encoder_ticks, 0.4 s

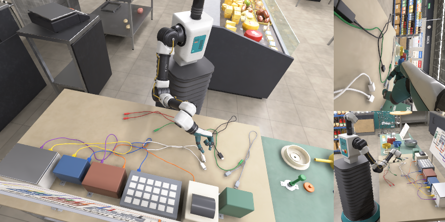R joints 19 16 104 49 -73 -93, 575 -222 69, 71 -7 -70, 9 100 -1, 16, tips 15 24 124, 16 67 125, 6 43 73, -10 40 65, -21 39 59. Torso joints 328. Base. Camera 865 -683 910, -55 36 -75, 47 88 7
2267,2229,3231,2604,1214,994,16,15,24,124,16,67,125,6,43,73,-10,40,65,-21,39,59,328,0,0,2048

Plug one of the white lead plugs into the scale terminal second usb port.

2262,2244,3232,2629,1215,983,16,15,25,124,15,68,125,6,43,74,-10,40,66,-21,39,60,328,0,0,2048
